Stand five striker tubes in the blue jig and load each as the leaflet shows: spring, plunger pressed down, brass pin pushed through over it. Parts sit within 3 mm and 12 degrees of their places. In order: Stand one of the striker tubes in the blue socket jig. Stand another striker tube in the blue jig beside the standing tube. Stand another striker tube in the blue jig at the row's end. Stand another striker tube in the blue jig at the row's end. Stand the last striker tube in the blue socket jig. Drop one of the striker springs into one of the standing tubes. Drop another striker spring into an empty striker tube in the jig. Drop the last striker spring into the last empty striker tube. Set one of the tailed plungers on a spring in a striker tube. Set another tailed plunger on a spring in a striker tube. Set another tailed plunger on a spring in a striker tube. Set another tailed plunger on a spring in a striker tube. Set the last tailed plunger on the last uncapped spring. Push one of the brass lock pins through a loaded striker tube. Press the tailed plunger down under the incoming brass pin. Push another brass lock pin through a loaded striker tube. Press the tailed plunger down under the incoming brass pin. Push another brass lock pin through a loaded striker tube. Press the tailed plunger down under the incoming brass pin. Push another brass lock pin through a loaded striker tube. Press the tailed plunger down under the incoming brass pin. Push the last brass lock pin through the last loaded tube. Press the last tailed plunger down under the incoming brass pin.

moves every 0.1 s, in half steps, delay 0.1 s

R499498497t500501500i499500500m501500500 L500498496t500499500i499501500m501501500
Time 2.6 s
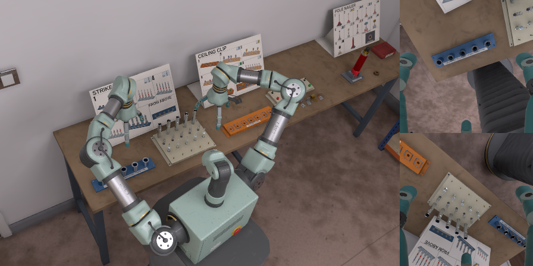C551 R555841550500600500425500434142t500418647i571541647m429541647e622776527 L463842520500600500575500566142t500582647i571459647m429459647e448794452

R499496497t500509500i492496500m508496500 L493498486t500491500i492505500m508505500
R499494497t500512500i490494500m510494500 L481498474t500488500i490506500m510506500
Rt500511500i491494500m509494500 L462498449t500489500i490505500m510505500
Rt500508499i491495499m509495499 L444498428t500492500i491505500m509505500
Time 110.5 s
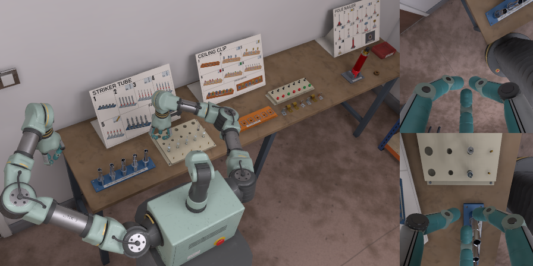C551 R499882545499600500504500400022t500482646i516509646m484510646e568835536 L404825464500600500585500553009t500513647i511494646m489494647e403780395

R605518587
R605518587
R603518588
R603518588
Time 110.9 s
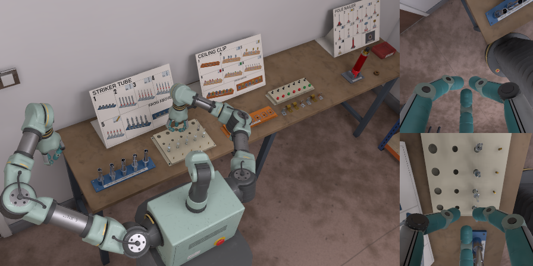C551 R519886563500600500504500400022t500482646i516509646m484510646e582838535 L404824464500600500585500553009t500513647i511494646m489494647e403780395

R603518588
R604520586
R595528578
R577544562
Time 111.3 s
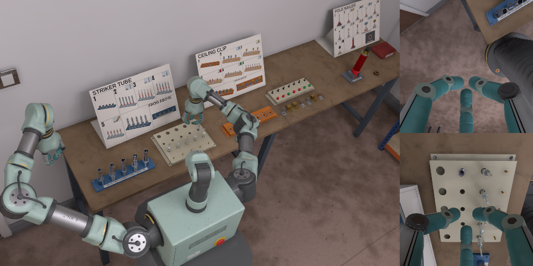C551 R537890579500600499504500400022t500482646i516509646m484510646e590840534 L404824464500600500585500553009t500513647i511494646m489494647e403780395

R553556544
R529564521
R512562508
R503556499
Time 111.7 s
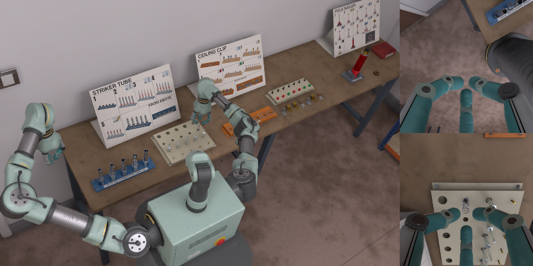C551 R546900587500600499504499400022t500482646i516509646m484510646e591845533 L404824465500600500585500553009t500513647i511494646m489494647e403780395

R499540497
R499520497
hold
hold
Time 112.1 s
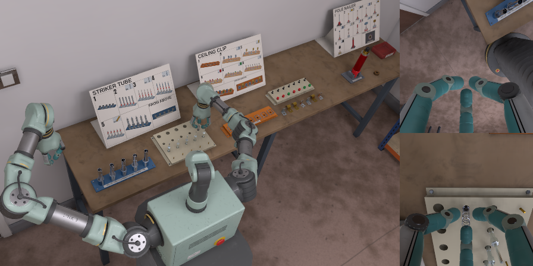C551 R546907587500600500504500400022t500482646i516509646m484510646e590849532 L404824464500600500585500553009t500513647i511494646m489494647e403780395

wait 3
R500496496
hold
hold
R499496497
hold
hold
Rt500504500i496498500m503498500
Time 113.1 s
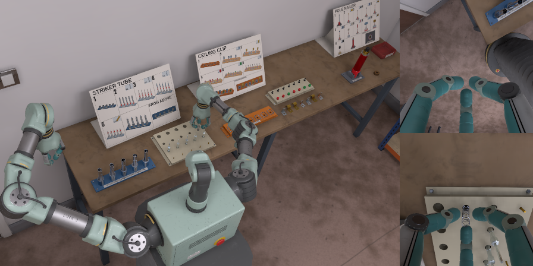C551 R546907587500600500504500400022t500482646i516509646m484510646e590849532 L404824464500600500585500553009t500513647i511494646m489494647e403780395

hold
Rt500504500i496498500m503498500
Rt500504500i496498500m504498500
Rt500504500i496498500
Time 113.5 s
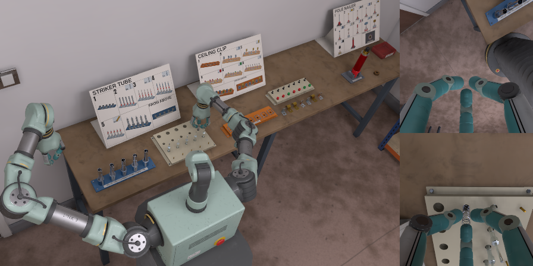C551 R546907587500600500504500400014t500486646i512507646m486508646e590849532 L404824464500600500585500553009t500513647i511494646m489494647e403780395

Rt500504500i496497500m504498500
Rt500502500i500499500m502499500
Rt500504498i494496496m506497497
Rt500508495i488493492m511493493
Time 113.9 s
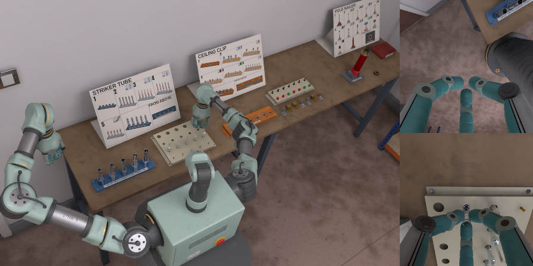C551 R546907587500600500504500400009t500488647i511506647m488507647e590849532 L404824464500600500585500553009t500513647i511494646m489494647e403780395

Rt500512493i484491489m516491490
R502488497i485491490m515491490
R502472497m514492491
R502446497
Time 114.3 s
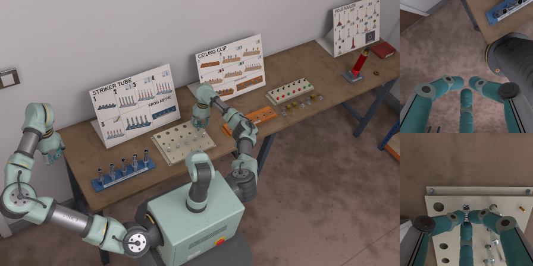C551 R546906587500600500504500400006t500490646i509505646m490506646e591849532 L404825464500600500585500553009t500513647i511494646m489494647e403780395

R502422497i485492491
R494406491
R480400480
R460412459
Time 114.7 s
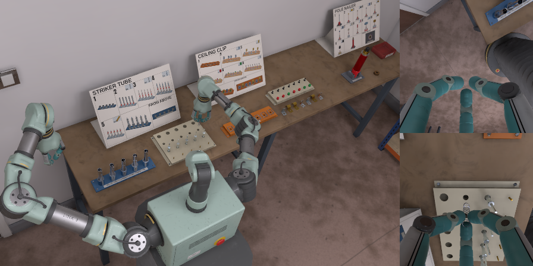C551 R545893586500600500504500400006t500490646i509506646m490506646e592843533 L404824464500600500585500553009t500513647i511494646m489494647e403780395

R435436439
R419458423
R410470415
R406476413
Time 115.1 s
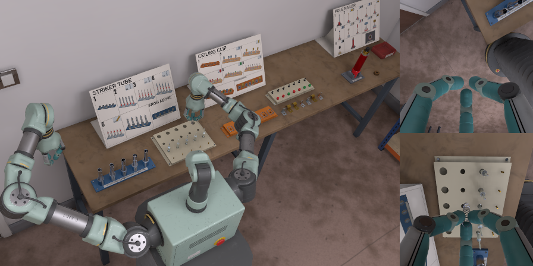C551 R534882576500600501504501400006t500490646i509506646m490506646e591837535 L404824464500600500585500553009t500513647i511494646m489494647e403780395

R406476413
R406478413e436492506
R406478413
R407478411
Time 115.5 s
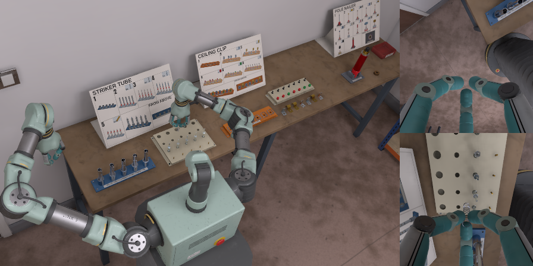C551 R517879560500600501504501400006t500490646i509506646m490506646e583834536 L404824464500600500585500553009t500513647i511494646m489494647e403780395

R406478413
R407480411
R409482412
R413486413
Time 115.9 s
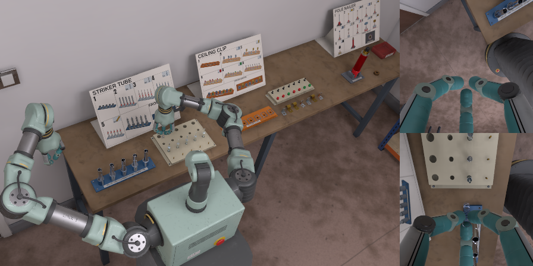C551 R500876545500600500504500400006t500490646i509506646m490506646e570830536 L404825464500600500585500553009t500513647i511494646m489494647e403780395

R421494416
R436502430e430504486
R456510450e451514487
R476512470e470520490
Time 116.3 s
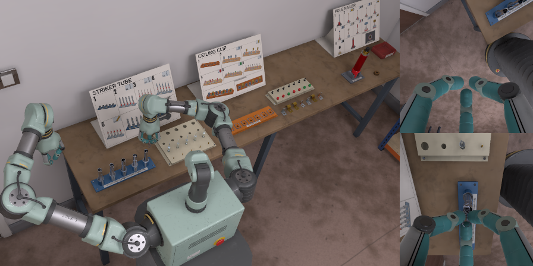C551 R486875531500600500504500400006t500490646i509506646m490506646e557828535 L403825464500600500585500553009t500513647i511494646m489494647e403780395

hold
hold
hold
hold
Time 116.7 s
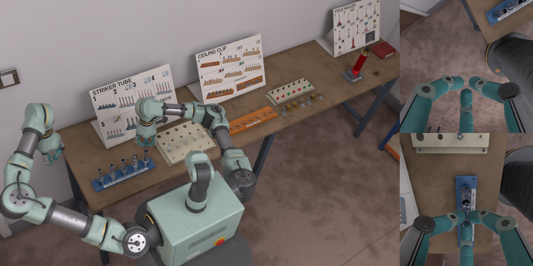C551 R484877529500600500504500400006t500490646i509506646m490506646e553830534 L404825464500600500585500553009t500513647i511494646m489494647e403780395

hold
Ri486491491
hold
R504498500
hold
R504498500
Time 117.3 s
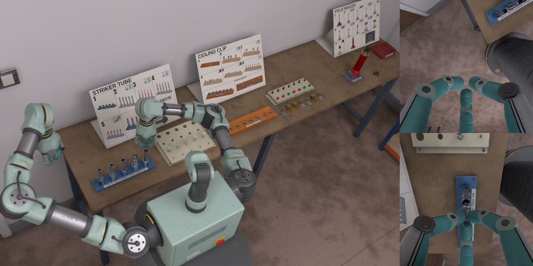C551 R484877529500600500504500400006t500490646i509505646m490506645e553830534 L403825464500600500585500553009t500513647i511494646m489494647e403780395

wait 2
R503498499
R503500499
R503504499
R503506499
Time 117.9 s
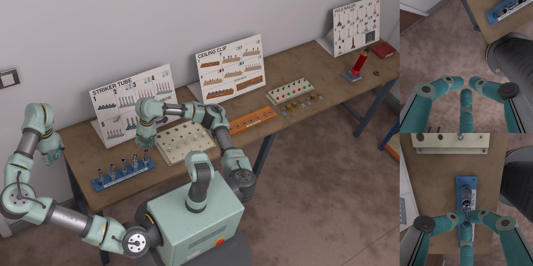C551 R484877529500600500504500400006t500490646i509505646m490506645e553830534 L404825464500600500585500553009t500513647i511494646m489494647e403780395

R503508499
R503510499
R503516499
R504522498
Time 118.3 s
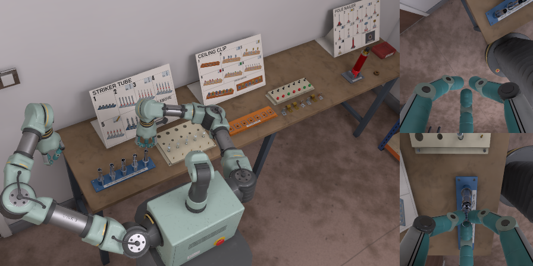C551 R484879529500600500504500400006t500490646i509505646m490506645e553831533 L404825464500600500585500553009t500513647i511494646m489494647e403780395

R504530498
R503534499
R503530499
R503522499
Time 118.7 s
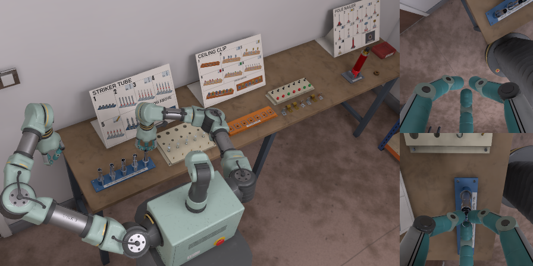C551 R484885529500600500504500400006t500490646i509505646m490506645e554835533 L404825464500600500585500553009t500513647i511494646m489494647e403780395

R503512499
hold
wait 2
Rt500506497i493496496m507496496
Rt500499500i499500500m501500500
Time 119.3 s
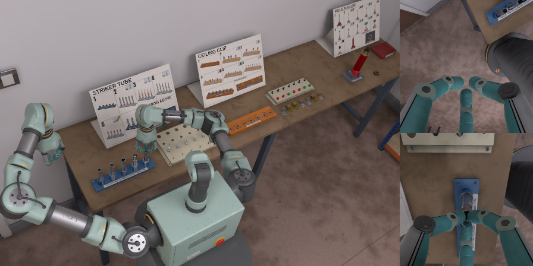C551 R484887529500600500504500400006t500489646i509505646m490506645e554838532 L404825464500600500585500553009t500513647i511494646m489494647e403780395

Rt500498500i501501500m499501500
Rt500497500i502501500m498501500
Rt500497500i503502500m497502500
Rt500496500i505503500m496502500
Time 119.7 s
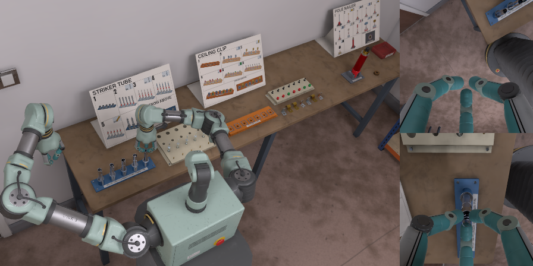C551 R484887529500600500504500400011t500486646i511507646m488507646e554838532 L404825464500600500585500553009t500513647i511494646m489494647e403780395

Rt500496500
hold
Rt500498501m499501501
hold
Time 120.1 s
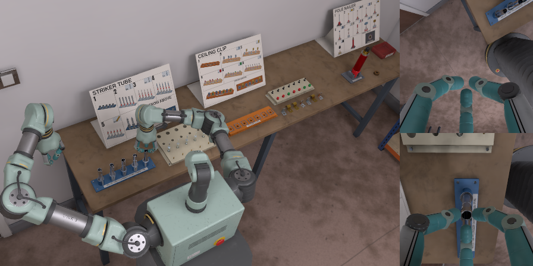C551 R484887529500600500504500400020t500482646i516509646m485509646e554838532 L404825464500600500585500553009t500513647i511494646m489494647e403780395

R504488498m499501500
R503470499
R513454509
R532446523
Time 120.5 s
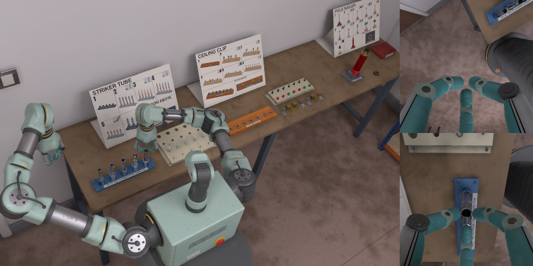C551 R484884529500600500504500400022t500481647i516509646m484509646e554837533 L404825464500600500585500553009t500513647i511494646m489494647e403780395

R559460541
R582492561
R595522571e581532507
R600538574e583546501
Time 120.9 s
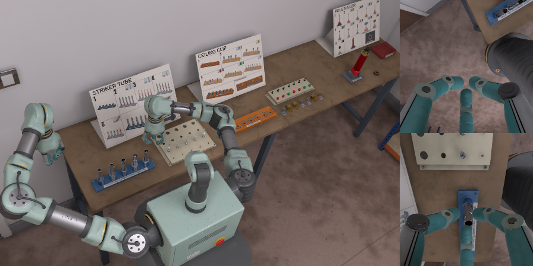C551 R494880537500600500504500400022t500481647i516509646m483510646e562832535 L404825464500600500585500553009t500513647i511494646m489494647e403780395

R589548565
R568558549
R544568531
R523568515
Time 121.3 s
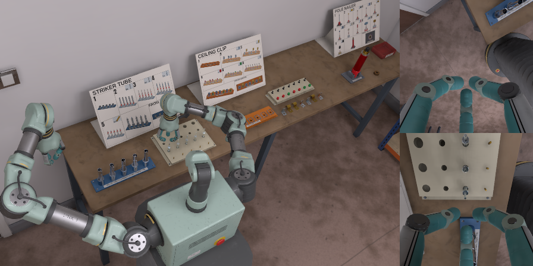C551 R509889548500600500504500400022t500481647i516509646m483510646e576840535 L404824464500600500585500553009t500513647i511494646m489494647e403780395

R511562505
R503552499
R501538498
R501520498
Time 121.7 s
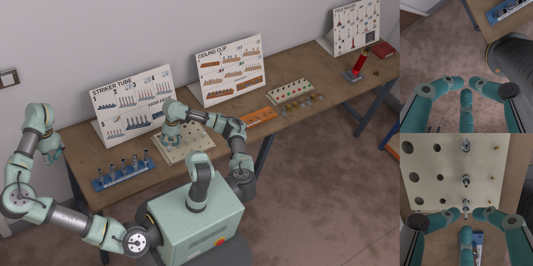C551 R510899550500600500504500400022t500481647i516509646m483510646e579848533 L404825464500600500585500553009t500513647i511494646m489494647e403780395

hold
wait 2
Rt500506500i497498501m504498501
hold
Rt500506500i496498500m504498500
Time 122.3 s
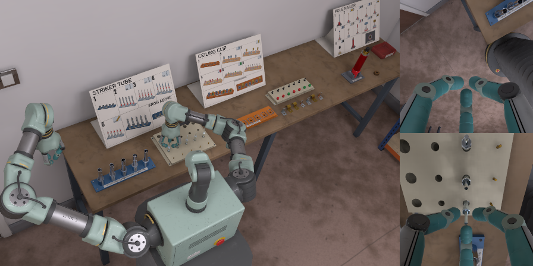C551 R510902550500600500504500400020t500483647i516509646m484509647e579850532 L404825464500600500585500553009t500513647i511494646m489494647e403780395

Rt500506500i495497500m505497500
Rt500506500i495497500m505497500
Rt500506500i495497500m505497500
Rt500505499i495497499m506497499
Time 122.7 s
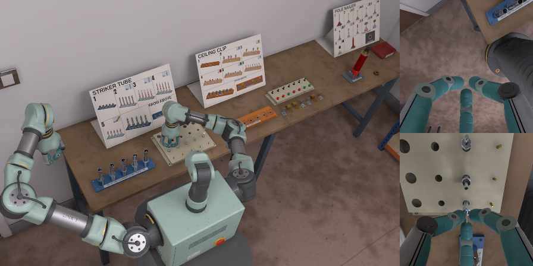C551 R510902550500600500504500400007t500491647i511506647m489506647e579850532 L404825464500600500585500553009t500513647i511494646m489494647e403780395

Ri494497499m506497499
Rt500503498i495497497m505497497
Rt500505497i493496495m506496495
R501488498
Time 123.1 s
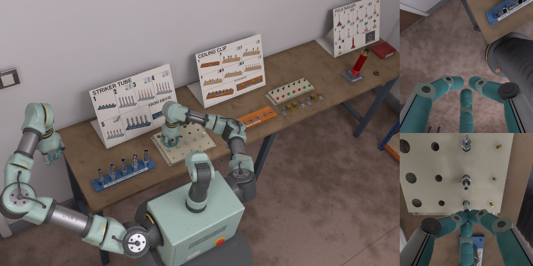C551 R510902550500600500504500400001t500494647i508505648m492505648e579850532 L404825464500600500585500553009t500513647i511494646m489494647e403780395

R503470499i494497496m506497496
R503442499i494497497
R503416499
R492400490
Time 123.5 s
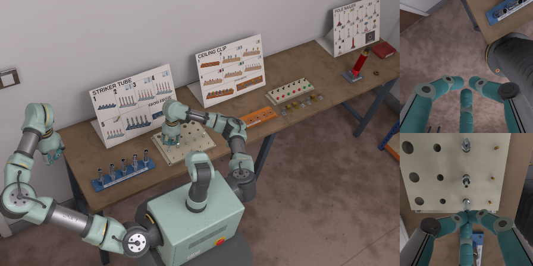C551 R511898550500600500504500400000t500494646i508504647m492504646e579847533 L404825464500600500585500553009t500513647i511494646m489494647e403780395

R477392480
R456400462
R432416444e429440506
R413434429e410454499
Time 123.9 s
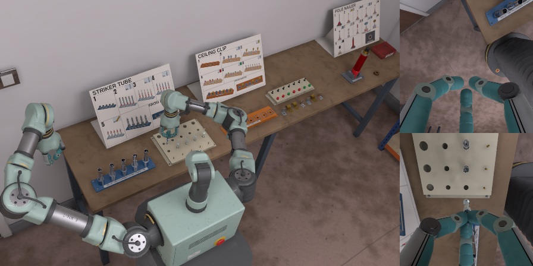C551 R507880547500600500504500400000t500494646i508504647m492504646e576834536 L404824464500600500585500553009t500513647i511494646m489494647e403780395

R402450422
R398462422
R394476421
R391486422
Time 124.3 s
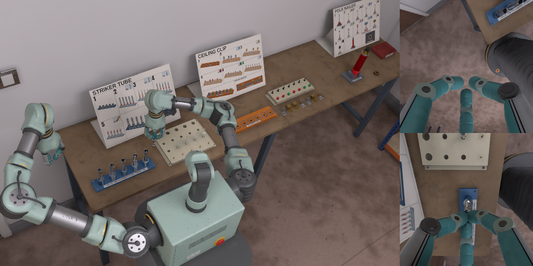C551 R490871534500600500504500400000t500494646i508504647m492504646e559825535 L404825464500600500585500553009t500513647i511494646m489494647e403780395

R390494424
R389498425e384504451
R389500425
R389498425
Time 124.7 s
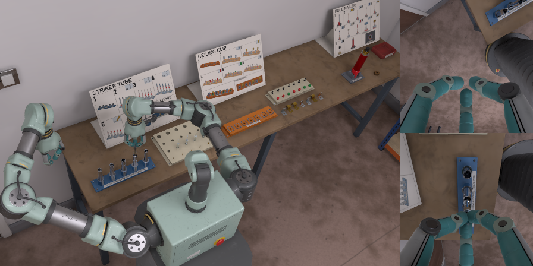C551 R470869521501600500504500400000t500494646i508504647m492504646e539822529 L403825464500600500585500553009t500513647i511494646m489494647e403780395

R391498425
R395498427i493497496m506498497
R401498431
R418502442
